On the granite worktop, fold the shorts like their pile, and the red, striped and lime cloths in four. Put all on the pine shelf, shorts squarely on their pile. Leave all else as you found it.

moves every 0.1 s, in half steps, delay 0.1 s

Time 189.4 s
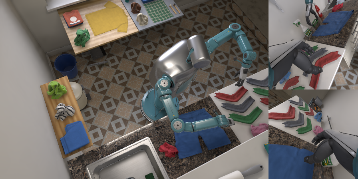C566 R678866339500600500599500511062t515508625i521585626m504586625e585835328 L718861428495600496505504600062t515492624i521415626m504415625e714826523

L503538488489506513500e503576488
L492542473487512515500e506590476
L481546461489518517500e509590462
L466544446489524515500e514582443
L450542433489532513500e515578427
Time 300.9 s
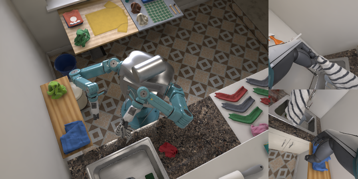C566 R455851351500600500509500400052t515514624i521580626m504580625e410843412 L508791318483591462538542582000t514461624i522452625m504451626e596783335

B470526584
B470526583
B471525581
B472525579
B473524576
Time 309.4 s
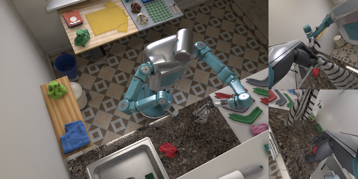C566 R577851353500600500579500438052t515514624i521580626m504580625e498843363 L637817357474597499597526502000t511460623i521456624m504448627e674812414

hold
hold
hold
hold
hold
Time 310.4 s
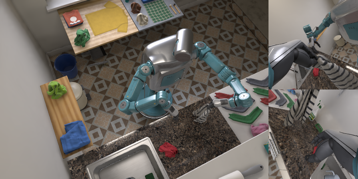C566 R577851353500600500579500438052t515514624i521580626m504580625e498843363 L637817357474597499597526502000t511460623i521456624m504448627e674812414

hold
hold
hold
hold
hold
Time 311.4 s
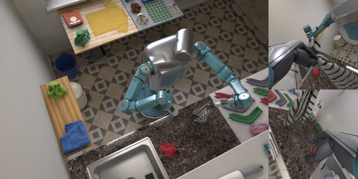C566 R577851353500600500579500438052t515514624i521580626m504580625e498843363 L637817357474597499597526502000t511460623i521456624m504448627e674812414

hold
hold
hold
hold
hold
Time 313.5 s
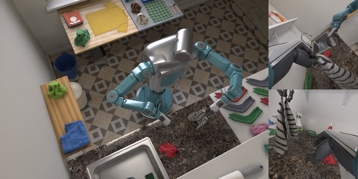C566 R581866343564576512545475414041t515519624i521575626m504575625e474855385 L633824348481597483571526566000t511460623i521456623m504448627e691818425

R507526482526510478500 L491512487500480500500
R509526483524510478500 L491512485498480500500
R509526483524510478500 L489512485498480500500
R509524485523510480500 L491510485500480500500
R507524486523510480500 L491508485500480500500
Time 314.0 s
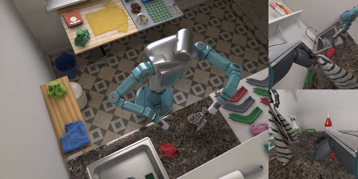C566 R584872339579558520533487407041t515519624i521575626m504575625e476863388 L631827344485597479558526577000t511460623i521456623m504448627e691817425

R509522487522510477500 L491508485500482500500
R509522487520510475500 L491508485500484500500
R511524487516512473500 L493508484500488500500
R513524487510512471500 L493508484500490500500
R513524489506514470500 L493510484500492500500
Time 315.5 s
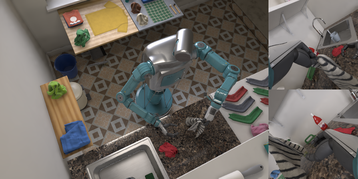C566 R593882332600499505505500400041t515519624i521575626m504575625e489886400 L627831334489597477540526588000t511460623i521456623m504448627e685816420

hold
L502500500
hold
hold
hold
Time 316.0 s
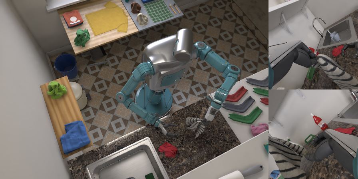C566 R593883332600500505505500400041t515519624i521575626m504575625e489887401 L628831334489597477540526588000t511460623i521456623m504448627e685816420

hold
hold
hold
R518500503500502500500
R536500506500506500500
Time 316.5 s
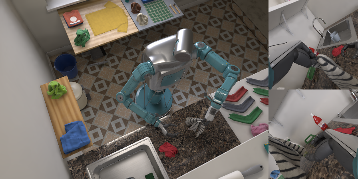C566 R593883332600500505505500400041t515519624i521575626m504575625e489887401 L628831334489597477540526588000t511460623i521456623m504448627e685816420

R544500507500510500500
R542500505500510500500
R542500503500510500500
R542500503500510500500
R538500503
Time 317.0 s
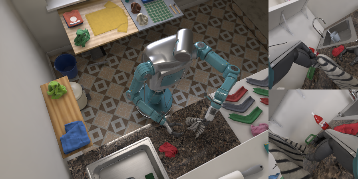C566 R604882333600500497497500400041t515519624i521575626m504575625e509900412 L628831334490597477540526588000t511460623i521456623m504448627e685816420

R534500500
R532500500
R532500500
R530500500500502500500
R530500498
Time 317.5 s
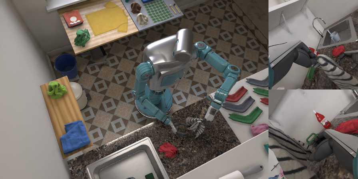C566 R613883333600500495495500400041t515519624i521575626m504575625e524903415 L628831334489597477540526588000t511460623i521456623m504448627e685816420

R530500496
R528500496
R516500499
R506498500
hold
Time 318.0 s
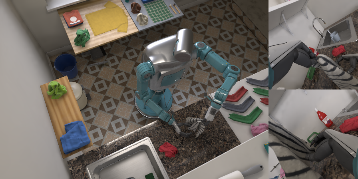C566 R619882332600500495495500400041t515519624i521575626m504575625e529903415 L628831334489597477540526588000t511460623i521456623m504448627e685816420

R500500500
hold
Rt500505500i500494500m500495500
hold
Ri500494500m500495500
Rt500504500i500494500m500495500
Rt500504500i500494500m500495500
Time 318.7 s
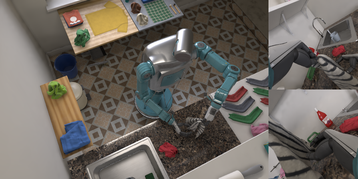C566 R619882332600500495495500400031t515523624i521569626m504569625e530903415 L628831334489597477540526588000t511460623i521456623m504448627e685816420

Rt500504500i500494500m500495500
Rt500504500i500494500m500495500
Rt500504500i500494500m500495500
Rt500504500i500493500m500495500
Rt500504500i500493500m500495500
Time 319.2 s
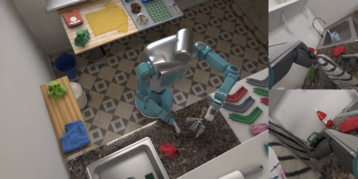C566 R619882332600500495495500400016t515529624i521559626m504561625e530903415 L628831334489597477540526588000t511460623i521456623m504448627e685816420

Rt500505500i500493499m500495500
Rt500505500i500494499m500495500
Rt499505500m500495500
Rt499505500m500495500
Rt500505500i500496499m500494500
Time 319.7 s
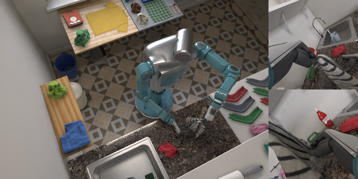C566 R619882332600500495495500400001t515536625i521551625m504553626e530903415 L628831334489597477540526588000t511460623i521456623m504448627e685816420

Rt500506500m500494500
Rt500507499
Rt501513496i499492497m501494497
Rt503532486i498479491m501488493
Rt506546472i496469482m502482488
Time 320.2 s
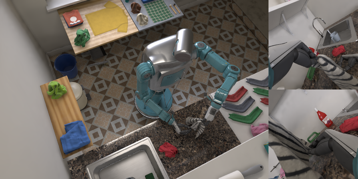C566 R619882332600500495495500400000t515537626i521551626m504551627e530903415 L628831334489597477540526588000t511460623i521456623m504448627e685816420

Rt507549468i496467479m503482488
Ri496467479m503487492
hold
hold
Rt506548469
hold
hold
hold
Rt506549468
hold
Ri495466478
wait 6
R490490499495498510500e481494485 L506500506500494502500
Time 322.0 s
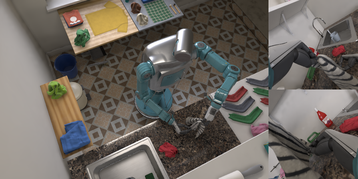C566 R619882332600500495495500400000t517540625i522551626m504542623e530903415 L628831334489597477540526588000t511460623i521456623m504448627e685816420

R482480497493496520500e466490470 L511500513500488502500
R478474497490494525500e464488464 L515500517500486504500
R478474497490494525500 L515500515500486504500
R480472497490494523500 L517500515502486504500
R480472499490494523500 L515498515502486502500
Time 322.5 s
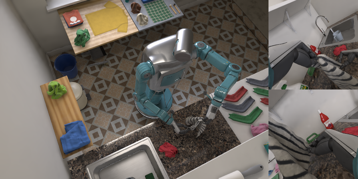C566 R615878332599515498499493400000t517540625i522551626m504542622e523901408 L630831337489596475531527591000t511460623i521456623m504448627e688816423

R482472499490494523500 L515498517500486502500i495527482
R484472499490494525500 L515500517500486502500e515490517
R486470499490496525500 L517500515500486504500
R486468499490496523500 L515498515500486504500
R486470501490494523500 L515502515502486504500
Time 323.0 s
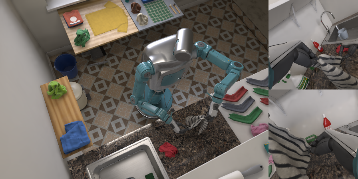C566 R609871332592538500506485401000t517540625i522551626m504542622e517895397 L635831342490596474517528595000t511460623i521456623m504448627e693814428

R486468501490494523500 L515500515502486502500
R488468501490494525500 L515500517500486502500
R490466501490494525500t506547469 L515500517500486504500
R494464502490494523500 L515500515502486504500
R496464504490494523500 L515500515502486504500
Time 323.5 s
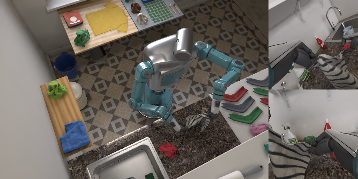C566 R606864332582557500515478404000t517541625i522551626m504541622e515887385 L639831346490596473505528596000t511460623i521456623m504448627e695814431

R496462506490494523500 L515500517500486502500
R496462506490494525500 L515498517500486502500
R496460504490496525500 L517498515500486502500
R498460504490496523500 L515500515500486504500
R500460506490494523500 L515500515500486504500
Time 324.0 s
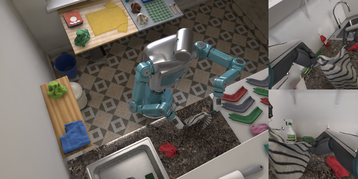C566 R604854333568573497524474406000t517541625i522551626m504541622e517877373 L643831350491596472492527596000t511460623i521456623m504448627e698814434

R499460508490494525500 L515500517502486504500
R501458508492494526500 L515498515502486504500
R504456506492494524500 L515500515500486502500
R505456508490494523500 L515500515500486502500
R505456508490496523500 L515500517500486502500e509492513
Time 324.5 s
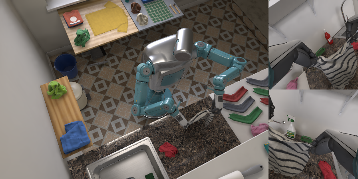C566 R604844335551586494534473410000t517542624i522551626m504542623e523863363 L647831354492595471479527594000t511459623i521456623m504448627e700813437

R509456511490496523500 L515498517500486504500e507490513
R511456511490494525500 L517500515502486504500
R513452513490494525500e528426474 L515498515502486504500
R511458513490496523500e518424477 L515500515500486502500
R508472507495498514500e509448487
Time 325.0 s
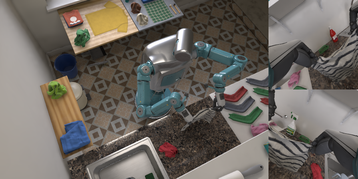C566 R606833337531594488544474414000t517542624i522552626m504542623e531846356 L651831358492595470467525591000t511459623i521456623m504448627e701812440

L504500504500496500500
hold
hold
hold
hold
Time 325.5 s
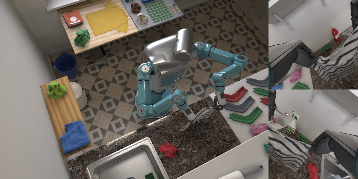C566 R606831338528595487546475415000t517542624i522552626m504542623e531843356 L652831359493595470464526590000t511459623i521456623m504448627e701812440

hold
hold
hold
hold
hold
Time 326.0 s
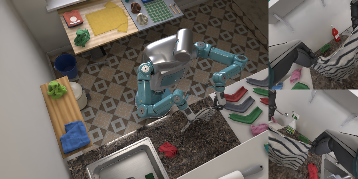C566 R606831338528595487546475415000t517542624i522552626m504542623e531843356 L651831359493595470464526590000t511459623i521456623m504448627e701812440

hold
hold
hold
hold
hold
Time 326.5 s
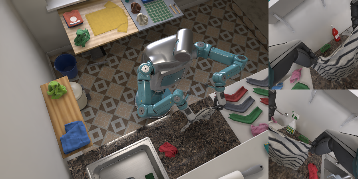C566 R606831338528595487546475415000t517542624i522552626m504542623e531843356 L651831359493595470464526590000t511459623i521456623m504448627e701812440

hold
hold
hold
hold
hold
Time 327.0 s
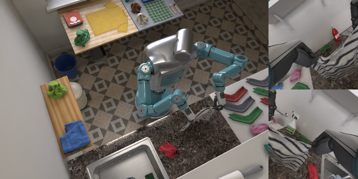C566 R606831338528595487546475415000t517542624i522552626m504542623e531843356 L651831359493595470464526590000t511459623i521456623m504448627e701812440

hold
hold
hold
hold
hold
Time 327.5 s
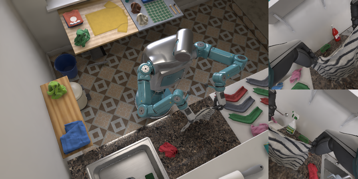C566 R606831338528595487546475415000t517542624i522552626m504542623e531843356 L651831359493595470464526590000t511459623i521456623m504448627e701812440

hold
hold
R498500500
Re486490497 L502500500
R496500498 L504500502
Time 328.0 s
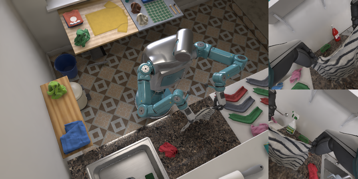C566 R606831338528595487546475415000t517542624i522552626m504542623e530843356 L652831359493595470464526590000t511459623i521456623m504448627e701812440

R496500498e482488499 L506500502
R496500498
L504500502
R496500498 L504500502
R496500498 L506500502
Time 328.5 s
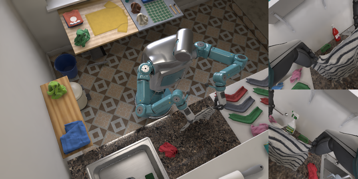C566 R605831337528595487546475415000t517542624i522552626m504542623e528841356 L653831359493595470464526590000t511459623i521456623m504448627e702812441

R494500498
L504500502
R496500498 L504500502
R496500498 L504500502
R496500498 L504500502
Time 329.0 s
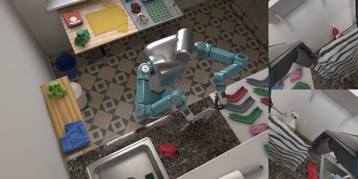C566 R604831337528595487546475415000t517542624i522552626m504542623e527841356 L654831360493595470464526590000t511459623i521456623m504448627e703813442

R494500498 L504500500
L504500500
R496500498 L506500502500500502500
R496500498 L506500502
R494500498 L506500502
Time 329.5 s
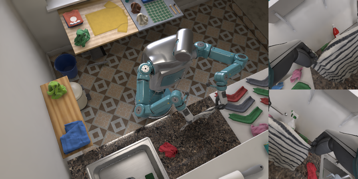C566 R603831336528595487546475415000t517542624i522552626m504542623e526842356 L655831360492595470464525590000t511459623i521456623m504449627e703813443

R500500500 L500500500
hold
hold
hold
hold
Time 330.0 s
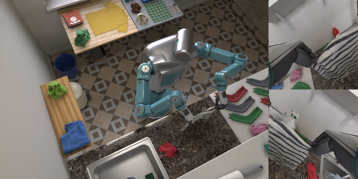C566 R603831336528595487546475415000t517542624i522552626m504542623e526841356 L655831360492595470464525590000t511459623i521456623m504449627e703813443

hold
hold
hold
hold
hold
hold
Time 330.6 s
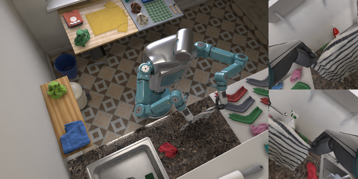C566 R603831336528595487546475415000t517542624i522552626m504542623e526841356 L655831360492595470464525590000t511459623i521456623m504449627e703813443

hold
hold
hold
R490502523502498502500e482484499 L490502523506502500500
R479504549508498505500e466468498 L479502547510502503500
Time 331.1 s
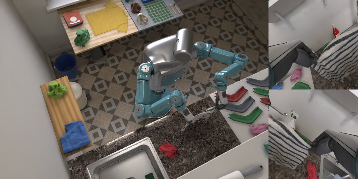C566 R603831338527595487546475415000t517542624i522552626m504542623e525841356 L654831362492595471465524590000t511459623i521456623m504449627e704813443

R472502562510498507500e462454499 L472502562512502503500
R474504562511498509500e464454500 L472504562512502503500
R474506560511496509500i494464478e464454502 L474506560514502505500
R474508558513496509500e464454504 L474506558514502505500
R474506560513496509500e466452506 L474506558516502505500
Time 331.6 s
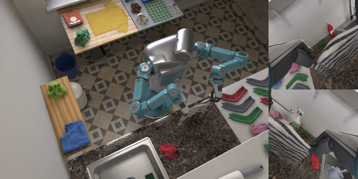C566 R597832352522597495549484414000t517542624i522552626m504542623e517832356 L648832376488597481465514593000t511459623i521456623m504448627e704811446

R474506560515498509500e469450508 L474508558516502505500
R474510558515498509500e469454510 L474510556518502505500
R476512555517496509500e477462511 L476510553518504505500
R477512549515496509500e481472509 L479512547516504505500
R481512543512498507500e484478507 L481512541514502505500
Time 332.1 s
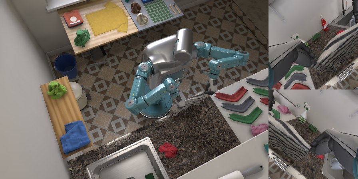C566 R589835368514599509552501415000t517542624i522552626m504542623e509819358 L640835392483599496468499595000t511458623i521457623m504448628e704808447

R481514539510498507500e489482507 L484512537512502503500
R482518537512498507500 L484516535512502503500
R486526529513496509500 L488526527512502505500
R491534519511496509500 L491534519514502505500
R495542510508498505500 L497542510
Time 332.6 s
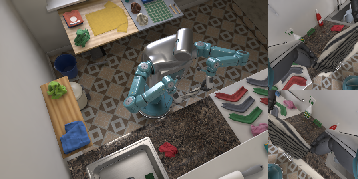C566 R586840377508598519553512416000t517542624i522552626m504542623e507818359 L636840401480598506469488594000t511458623i521457623m504448628e705809447

R496548504 L500546504
R498550502 L500550500
R498550500 L500550500
R500550500 L502550500
R500550500 L502550500
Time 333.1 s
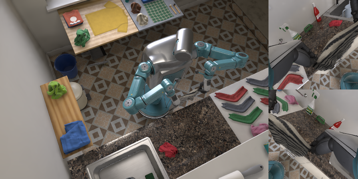C566 R585853377508598520553513416000t517542624i522552626m504542623e505826359 L636853401479598508470486594000t511458623i521457623m504448628e706816447

R498550498 L502550500
R500546496500500502500 L502548498
R500530496 L500530498
hold
R500502500
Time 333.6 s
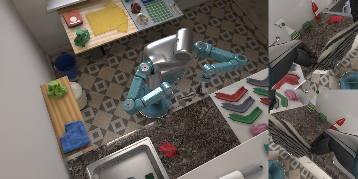C566 R585862377507598520553514416000t517542624i522552626m504542623e504831359 L636862401479598508469486594000t511458623i521457623m504448628e707821447

L502500500
hold
hold
R498500500
hold
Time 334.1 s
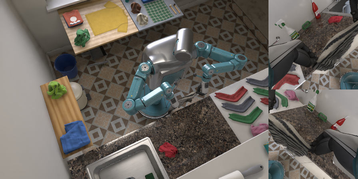C566 R585862377507598520553514416000t517542624i522552626m504542623e504831359 L636862401479598508469486594000t511458623i521457623m504448628e707821447

hold
hold
hold
hold
R502514494 L505514490
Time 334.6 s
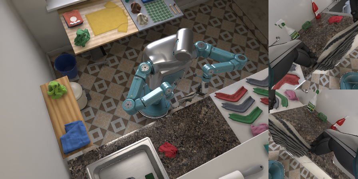C566 R585862377507598520553514416000t517542624i522552626m504542623e504831359 L636862401479598508469486594000t511458623i521457623m504448628e707821447

R505530488 L509530483
R507536480 L512536477
R510534477500500498500 L512534475
R512532475 L514532473
R512532475 L514532473498502500500
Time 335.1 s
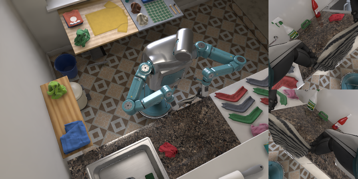C566 R588870372508598521553514417000t517542624i522552626m504542623e503836360 L638870396479598508470486594000t511458623i521457623m504448628e707827447

R512530473 L516530471
R512528471 L516530469
R514526469e500508498 L516528467
R514528469 L516528467e500510498
R514526469 L516526467
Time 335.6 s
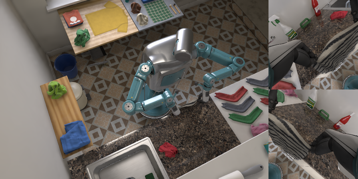C566 R591877365508598521553514417000t517542624i522552626m504542623e503840360 L642877389479597508471486595000t511458623i521457623m504448628e707832447

R514524469 L516522467
R514524467 L516524467
R516522465 L518522465
R516522465 L518522463
R516520465 L518520463
